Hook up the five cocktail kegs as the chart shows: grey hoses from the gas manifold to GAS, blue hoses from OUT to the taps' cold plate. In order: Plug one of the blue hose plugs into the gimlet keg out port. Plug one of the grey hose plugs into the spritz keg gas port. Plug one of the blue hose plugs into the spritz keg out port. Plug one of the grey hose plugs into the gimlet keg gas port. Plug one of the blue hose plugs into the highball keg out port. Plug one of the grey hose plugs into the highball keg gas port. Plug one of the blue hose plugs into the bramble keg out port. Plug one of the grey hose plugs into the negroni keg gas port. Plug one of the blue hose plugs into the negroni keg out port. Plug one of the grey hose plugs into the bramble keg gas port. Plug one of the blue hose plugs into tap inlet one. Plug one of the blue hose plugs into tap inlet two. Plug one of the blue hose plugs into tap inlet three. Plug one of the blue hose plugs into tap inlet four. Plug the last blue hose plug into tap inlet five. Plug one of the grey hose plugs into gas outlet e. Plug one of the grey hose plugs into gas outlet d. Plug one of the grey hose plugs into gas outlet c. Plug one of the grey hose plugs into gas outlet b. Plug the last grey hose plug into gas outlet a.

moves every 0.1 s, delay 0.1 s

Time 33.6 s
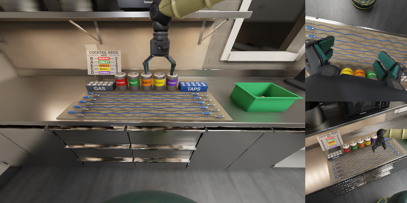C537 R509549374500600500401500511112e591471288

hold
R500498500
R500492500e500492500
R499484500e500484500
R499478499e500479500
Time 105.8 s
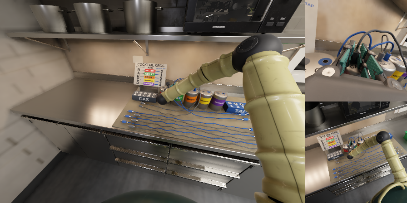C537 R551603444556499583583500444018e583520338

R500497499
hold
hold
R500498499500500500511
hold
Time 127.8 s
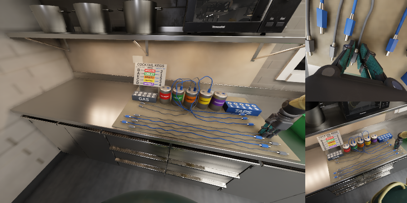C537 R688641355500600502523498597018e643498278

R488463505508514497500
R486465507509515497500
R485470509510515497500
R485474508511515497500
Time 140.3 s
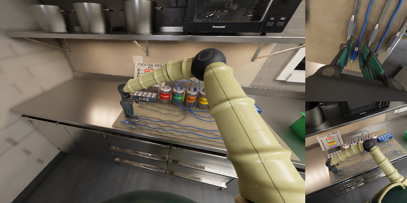C537 R455643395501600500481500402028e552532346

R499507500
hold
hold
R501500500500500500472
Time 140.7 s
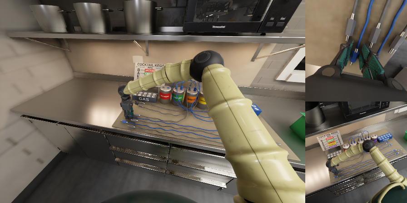C537 R455645395500600500481500402028e551533347

hold
R500500500
hold
hold
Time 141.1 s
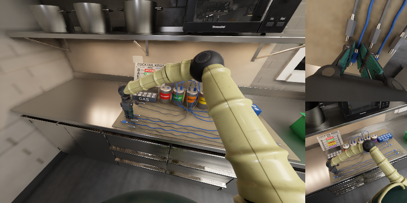C537 R455645395501600500481500402018e551533347

hold
R503487500502497499500
R509474499504494498500
R521464498507491497500
R532462497509488496500
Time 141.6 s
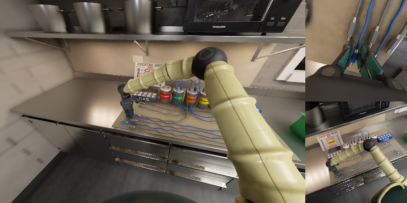C537 R458638395502600505487505401018e555525343

R542464498510487495500e533463480
R547469497510488494500
R550473497510488493500
R551476497510489492500
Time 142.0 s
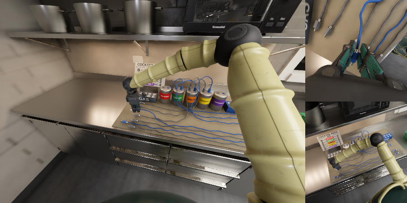C537 R476623394507598521506521402018e570509334

R552478497510490492500
R553480497510491492500
R554481496511491491500
R554482496511492491500
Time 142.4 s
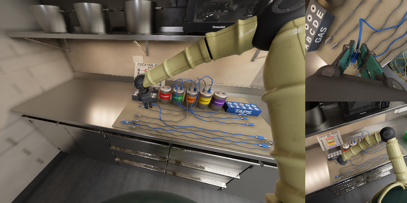C537 R499614393513592538524534409018e584496322

R554483496510493490500
R554484497510494489500
R554485497510495489500
R554485497510495489500
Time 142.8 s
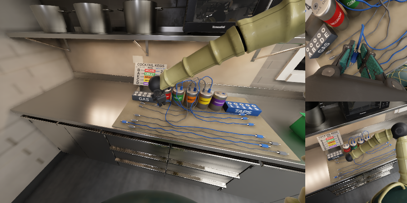C537 R523607392520582553539543419018e595487309

R554486496510495489500
R555486496510496488500
R555487497510496488500
R555487497510496487500e527497476
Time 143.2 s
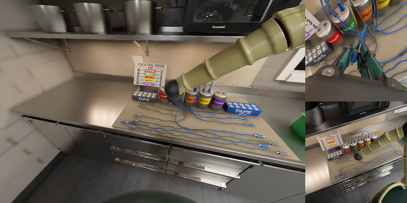C537 R546600390528569566552547429018e606482297

R555487497509497487500e542510480
R555488497509498487500e544513481
R556489497508497488500e536508477
R555488497508497487500e530504473
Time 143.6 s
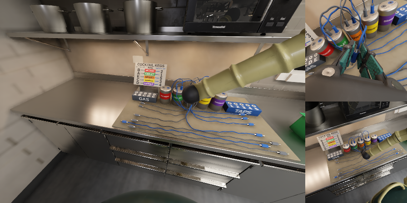C537 R570595389535554576564545438018e623486287

R554488497508497487500e528505473
R555489498507497487500e528506473
R556490499506497487500e529508472
R556490499506497487500e529510471
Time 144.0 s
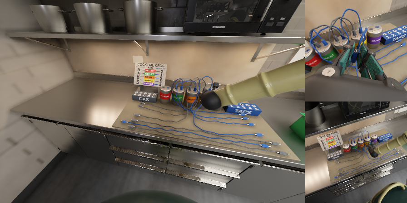C537 R595590388539539584576538447018e637489275

R555490500506496487500e528512471
R555491502506496487500e528514472
R555493504506495487500e527516473
R555494508505495487500e526518476
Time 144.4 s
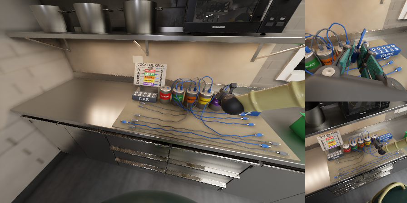C537 R619587389539524589585527455018e649495262

R553495514505495486500e525521483
R550497521506494485500e521523493
R540502533506494486500e515524511
R528508543505494488500e509524528
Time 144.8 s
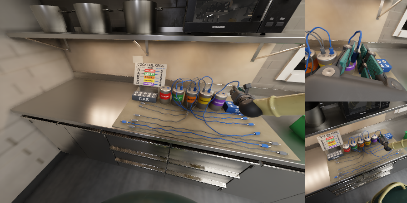C537 R641585397535509593593512464018e658504260

R512514547504496490500e501521541
R501516545503497493500e495519545
R494515537502498496500e492515541
R492514530
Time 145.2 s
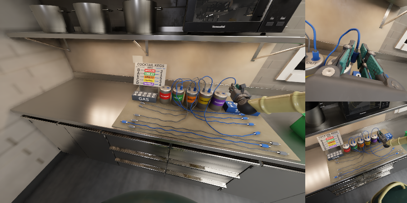C537 R646591416530500595595501470018e656512277

R492512522
R494509515
R496504508
hold
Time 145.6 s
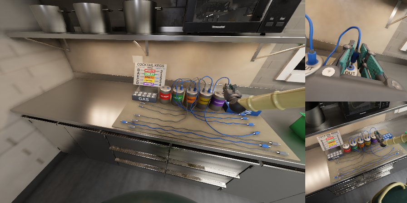C537 R644596424529500596596500471018e654515285

hold
hold
hold
hold
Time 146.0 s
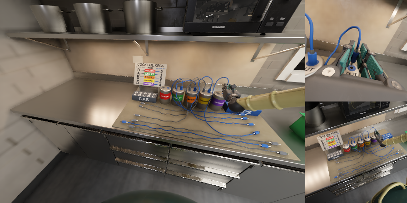C537 R644596425529500596596501471018e654515285

R498499499
hold
R499499499
hold
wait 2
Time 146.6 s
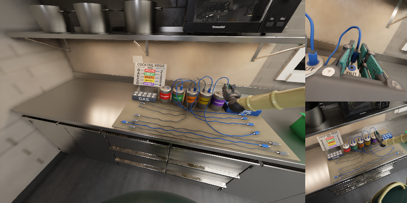C537 R643596424529500596596501471018e654515285

R501501500
R503503500
R502505501
R500506501
R499505500
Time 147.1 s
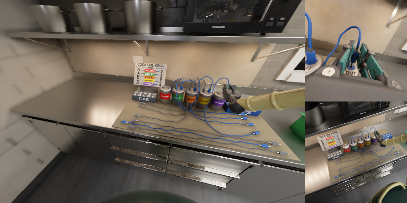C537 R644598425529500596596501471018e654517286

R499504499
R499505499
R500507500e498503505
R499510501
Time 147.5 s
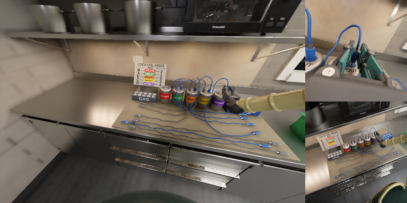C537 R644600425529499596596501471018e654518287

R499512500
R499513500
R499513500
R499513500
